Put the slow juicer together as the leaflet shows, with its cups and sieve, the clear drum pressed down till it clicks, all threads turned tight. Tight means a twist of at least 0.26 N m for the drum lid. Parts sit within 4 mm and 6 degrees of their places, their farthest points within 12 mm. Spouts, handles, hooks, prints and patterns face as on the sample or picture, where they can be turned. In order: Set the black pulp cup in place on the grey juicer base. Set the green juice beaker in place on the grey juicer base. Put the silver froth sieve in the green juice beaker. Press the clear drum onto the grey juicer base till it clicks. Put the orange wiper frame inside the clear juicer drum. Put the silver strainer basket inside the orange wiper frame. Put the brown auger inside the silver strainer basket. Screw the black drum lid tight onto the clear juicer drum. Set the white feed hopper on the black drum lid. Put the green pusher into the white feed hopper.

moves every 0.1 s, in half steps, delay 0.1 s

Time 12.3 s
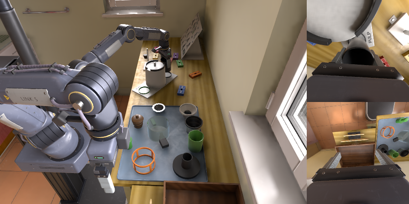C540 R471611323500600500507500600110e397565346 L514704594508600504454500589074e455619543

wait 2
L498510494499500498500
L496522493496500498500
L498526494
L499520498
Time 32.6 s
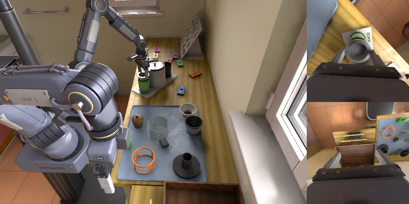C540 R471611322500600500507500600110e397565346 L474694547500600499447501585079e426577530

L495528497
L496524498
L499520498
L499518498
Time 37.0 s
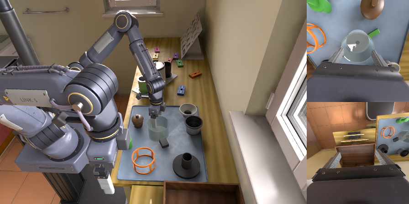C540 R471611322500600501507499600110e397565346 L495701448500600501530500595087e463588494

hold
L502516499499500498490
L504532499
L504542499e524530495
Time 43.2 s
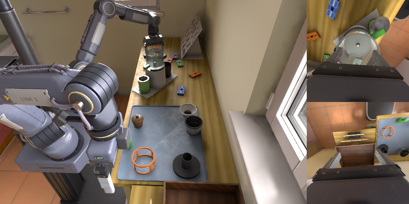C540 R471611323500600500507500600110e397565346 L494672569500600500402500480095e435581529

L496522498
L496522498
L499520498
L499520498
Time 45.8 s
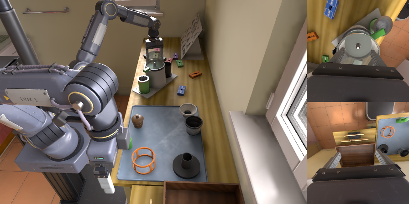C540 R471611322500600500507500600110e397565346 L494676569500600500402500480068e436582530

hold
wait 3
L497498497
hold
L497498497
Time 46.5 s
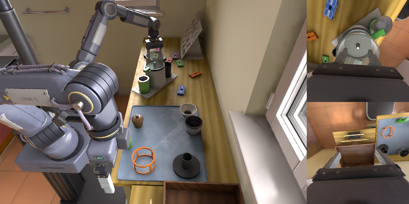C540 R471611322500600500507500600110e397565346 L494676569500600500402500480064e436582530

hold
hold
hold
L497474500
L497450497
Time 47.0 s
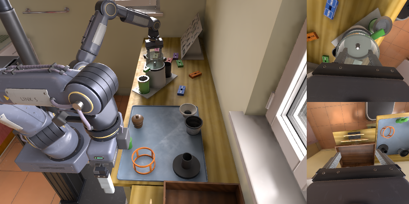C540 R471611323500600500507500600110e397565346 L494674569499600500402499480064e435581530

L498444483
L498456464
L499470438500508500500
L499478413500514500500
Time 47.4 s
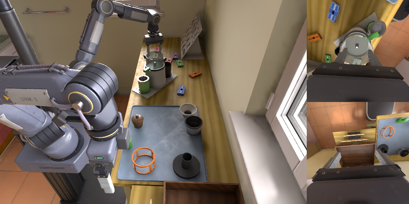C540 R471611323500600500507500600110e397565346 L494665562500600500402500482064e431576525

L499486398499520498500
L499488389500522500500
L498492388500524500500
L497494389500524500500
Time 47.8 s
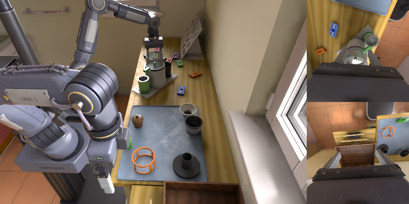C540 R471611322500600500507500600110e397565346 L494663540500600501400500498064e426570519

L497498389498526501500
L497498389498526501500
L495502388500526500500
L494504389499526498500
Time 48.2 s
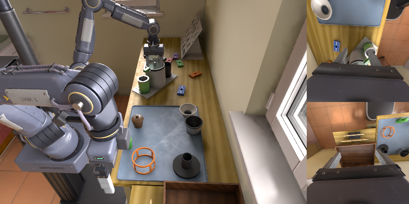C540 R471611322500600500507500600110e397565346 L494663517500600501401500516064e424567515

L492508387499528498500e509500492
L491514389498528501500
L486524396498528501500
L485532394500528500500
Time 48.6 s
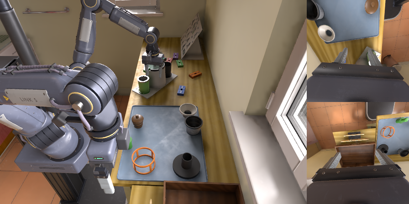C540 R471611322500600500507500600110e397565346 L492666493500600500407500536064e427567512

L480538398499528498500
L479544399499530498500
L477546403500528500500
L480546404500528500500
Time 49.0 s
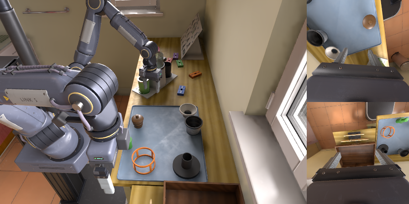C540 R471611322500600500507500600110e397565346 L488675472500600501416500554064e436569507

L480546404497528500500
L480544401497528500500
L480540401500528500500
L482538399500526500500e554528440
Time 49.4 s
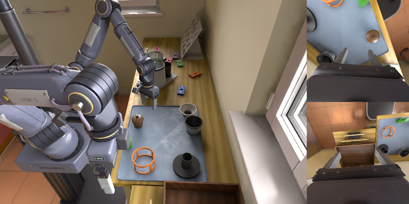C540 R471611322500600500507500600110e397565346 L484684451500600500429500570064e447573496

L482536397499526498500e553532436
L485534400499526498500
L485534397499526498500
L485536397500526500500
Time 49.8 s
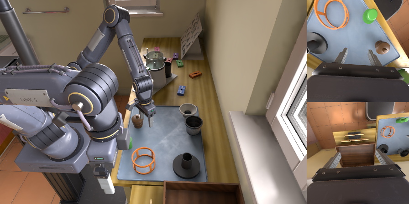C540 R471611322500600500507500600110e397565346 L481692430500600500443500582064e457580481

L485536397500524500500
L485534400498524501500
L487534403497522500500
L488532410499518498500e518548432
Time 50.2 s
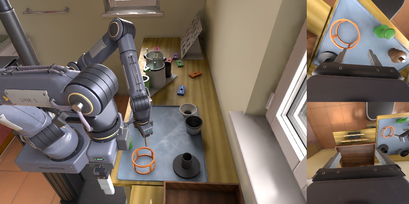C540 R471611322500600500507500600110e397565346 L478700408500600500459500591064e462589464

L491528434499512498500e514540449
L494520460
L497510484
hold
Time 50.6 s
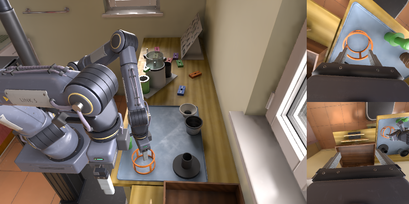C540 R471611322500600501507499600110e397565346 L477705398500600500463500593064e464595456

L498500501
L498498501
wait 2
L498498504
L500498506
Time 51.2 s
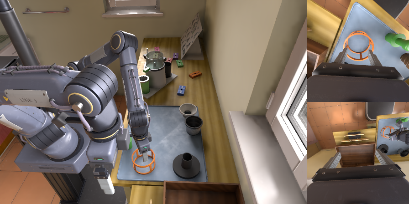C540 R471611322500600501507499600110e397565346 L477705398500600500463500593064e464594456

hold
hold
hold
L497520503
L497540505
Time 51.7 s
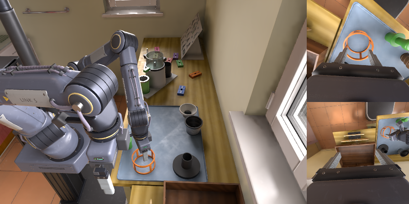C540 R471611322500600501507499600110e397565346 L477705398500600500463500593064e464595455

L498542504
L500532503
L498518501500500500500
hold
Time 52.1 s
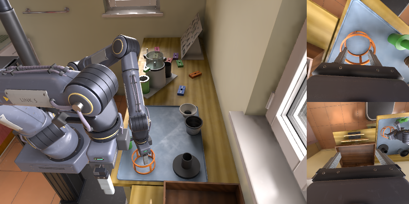C540 R471611322500600501507499600110e397565346 L477713398500600500463500593064e466599453

hold
hold
L500502503500500500520
L501504504
hold
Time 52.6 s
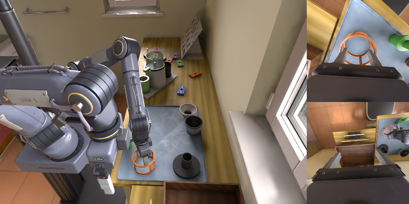C540 R471611322500600501507499600110e397565346 L477714399500600500463500593071e466600453

hold
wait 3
L500496503
L500478513
L504458529
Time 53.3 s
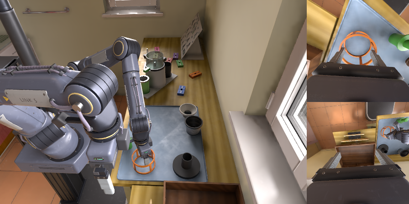C540 R471611322500600501507499600110e397565346 L478714399500600500463500593081e466598454

L510446555
L516446579500498500500
L520446596e490456593
L521446601500496500500e486460597
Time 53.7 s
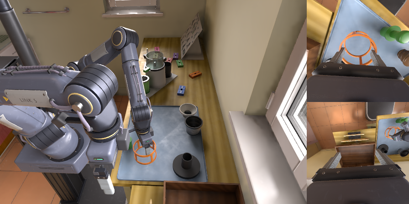C540 R471611322500600501507499600110e397565346 L480703412500600500463500593081e464589468

L521446601
L521446604
L520450602500498500500
L519450605500496500500
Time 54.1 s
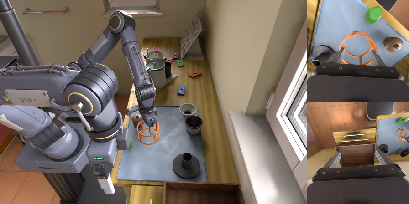C540 R471611322500600501507499600110e397565346 L485692432500600500461500592081e458581488

L518450603501496502500
L518448603501496502500
L518448603e450478567
L517450602500496500500e447482561
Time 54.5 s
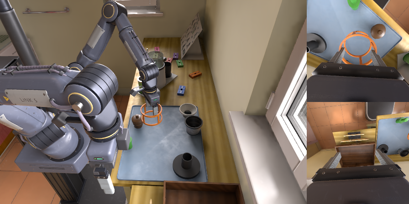C540 R471611322500600501507499600110e397565346 L489682454500600500459500591081e447575503

L517448602e447482551
L517448602502496499500e446484541
L514450602
L514450604500496500500
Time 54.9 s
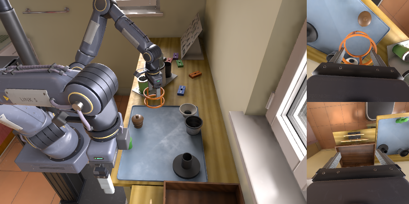C540 R471611322500600501507499600110e397565346 L493671475500600500456500590081e435571513

L512452603
L511452607500496500500
L508456607
L506458608503496500500
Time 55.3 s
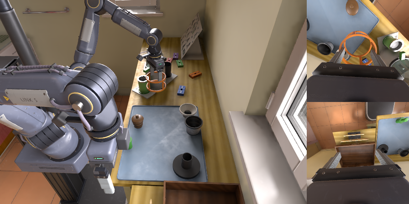C540 R471611322500600501507499600110e397565346 L496661497500600499454501589081e426569517

L505464610
L502468609500496500500
L498472610
L497476616500496500500
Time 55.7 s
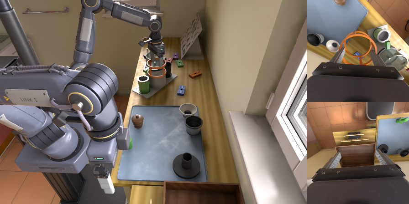C540 R471611322500600501507499600110e397565346 L497654520500600500452500588081e423569519

L496482615
L493488614502498499500
L489492613502498499500
L491496611e512522532
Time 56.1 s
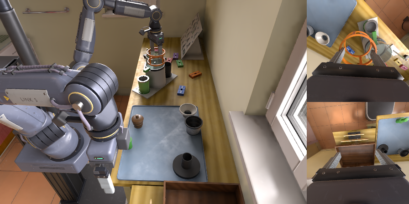C540 R471611322500600501507500600110e397565346 L496650544500600499451501587081e424572523

L489502607501496502500
L489508597
L491512572
L494512545
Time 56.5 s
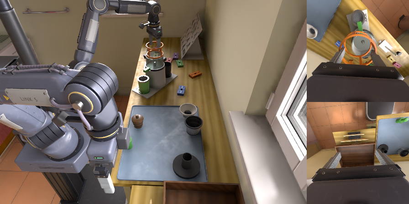C540 R471611323500600500507500600110e397565346 L495651565499600500449500586081e427577530

L496506522
hold
hold
hold
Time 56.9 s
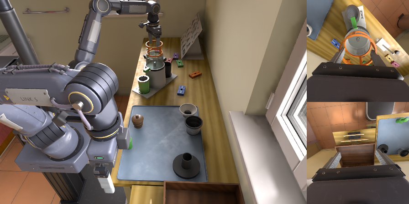C540 R471611322500600500507500600110e397565346 L494653570499600500449500586081e428578531

hold
hold
L497498497
hold
L497498497
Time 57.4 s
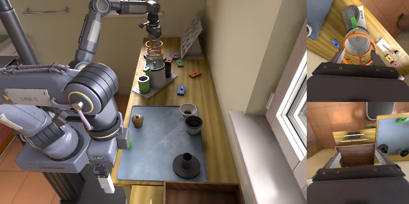C540 R471611322500600500507500600110e397565346 L494653569500600500449500586081e428578531

hold
L499500498
hold
L497512500
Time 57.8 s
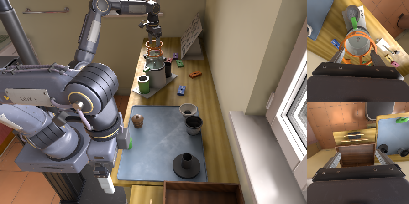C540 R471611322500600500507500600110e397565346 L494653569500600500449500586081e428578531

L496522501
L496526501
L497522500500500497500
L499522498
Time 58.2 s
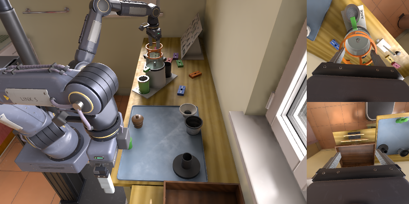C540 R471611323500600500507500600110e397565346 L494658569500600500449500586081e428579532

L499522498
L497530500
L497538500
L497548500
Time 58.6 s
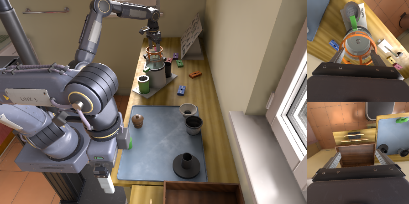C540 R471611322500600500507500600110e397565346 L494665569501600500449500586081e429580533

L499550498
L499542498
L497534500
L497526500
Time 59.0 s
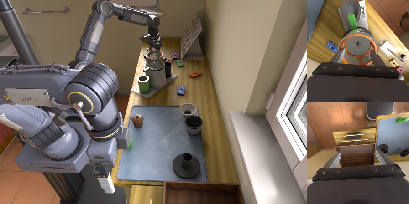C540 R471611323500600500507500600110e397565346 L494674569500600500449500586081e431583534

L499518498
L499510498
hold
hold
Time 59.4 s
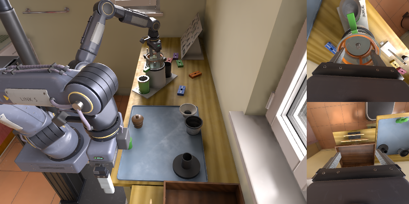C540 R471611322500600500507500600110e397565346 L494676569500600500449500586081e432583535

hold
L499502498500500500490
L499502498499500498490
L497502500499500498490
hold
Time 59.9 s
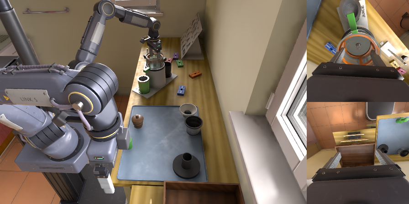C540 R471611322500600500507500600110e397565346 L494676569500600500449500586080e432584535

L499500498500500500477
hold
hold
hold
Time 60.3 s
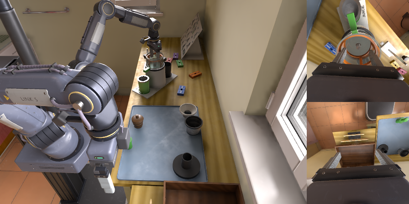C540 R471611322500600500507500600110e397565346 L494677569500600500449500586056e432584535

hold
hold
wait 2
L497472500
L499448496
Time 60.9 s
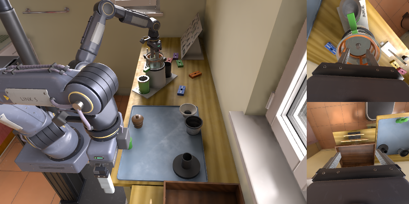C540 R471611323500600500507500600110e397565346 L494675569500600500449500586051e432583534

L507440478
L516450457
L528464431
L536476410
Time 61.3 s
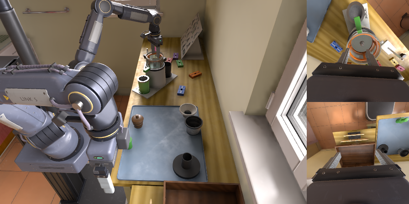C540 R471611323500600500507500600110e397565346 L497665561500600500449500586051e430579530

L541492401e514494483
L543500397
L542508395
L543512394
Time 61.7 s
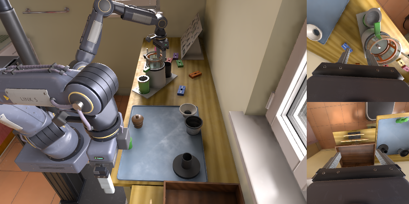C540 R471611322500600500507500600110e397565346 L507664540500600500449500586051e435578526

L541516401
L541520398
L540524399
L539528405
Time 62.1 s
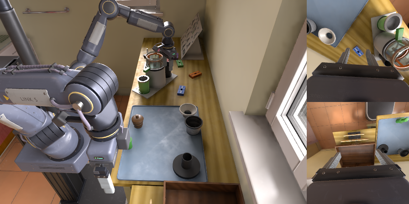C540 R471611322500600500507500600110e397565346 L516669519500600501449499586051e443580520

L539534405
L539538405
L539540405
L539542405499500498500
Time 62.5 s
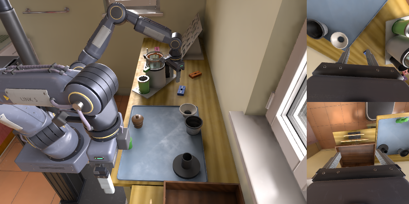C540 R471611322500600500507500600110e397565346 L524677498500600501449499586051e455585513

L538542409e554540461
L536546408
L538548409
L539548408
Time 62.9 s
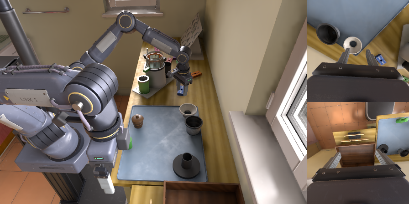C540 R471611322500600500507500600110e397565346 L533687479500600500449500586051e466594503

L539548408
L536546410
L535548415
L531546426
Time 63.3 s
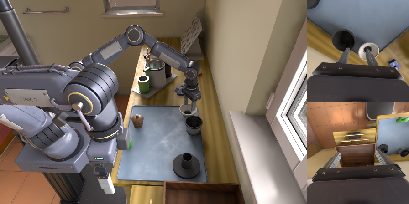C540 R471611322500600500507500600110e397565346 L541697460500600500449500586051e475606489

L522538443
L514528464
L507514486
hold
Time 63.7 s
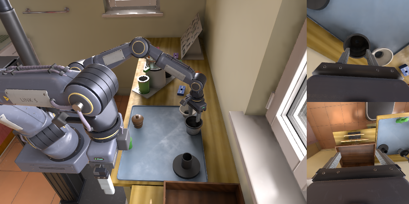C540 R471611322500600501507499600110e397565346 L545703451500600500449500586051e479614482

L498498501
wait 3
L497498503
L497498505
hold
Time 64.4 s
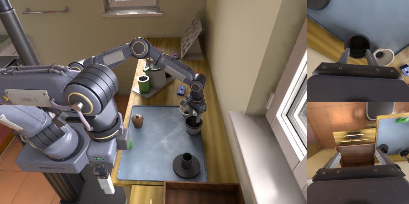C540 R471611322500600501507499600110e397565346 L544703452500600500449500586051e479613482

hold
hold
L497516497
L498532494
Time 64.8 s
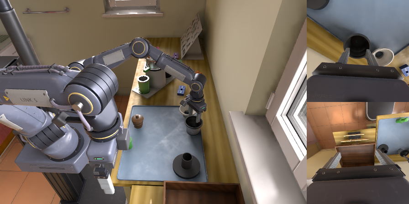C540 R471611322500600501507499600110e397565346 L544704452500600500449500586051e479614482

L497536497
L498528501
hold
L498504501
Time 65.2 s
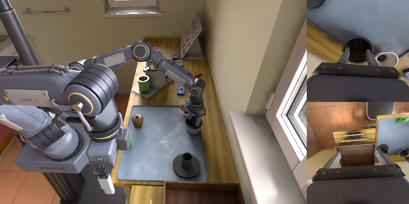C540 R471611322500600501507499600110e397565346 L544711451500600500449500586051e480617481

hold
hold
L497502500500500500517
hold
L497502503
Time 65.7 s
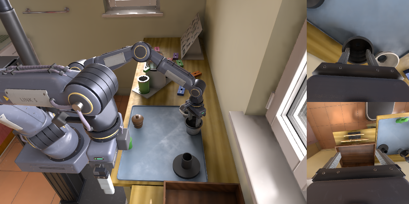C540 R471611322500600501507499600110e397565346 L544711451500600500449500586051e480618481

hold
hold
hold
L498500501
L498496501
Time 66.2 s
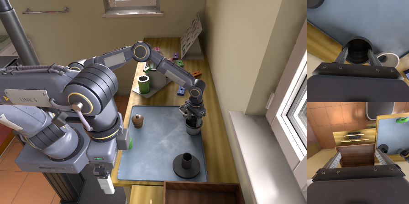C540 R471611322500600501507499600110e397565346 L544711451500600500449500586064e480618481

L497472505
L494442511e490468516
L485418532
L475412553
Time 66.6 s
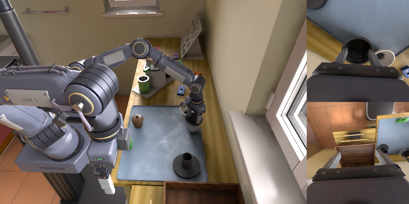C540 R471611322500600501507499600110e397565346 L543702453500600500449500586064e478611485

L468418576
L463428582
L459436591
L458444592
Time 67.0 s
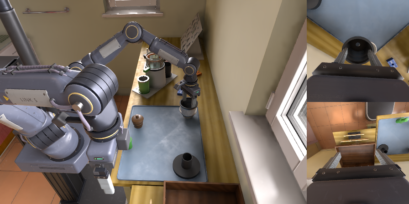C540 R471611322500600501507499600110e397565346 L536686470501600500449500586064e469596498

L458448595
L458450598500498500500
L456450599
L458450598e445468550
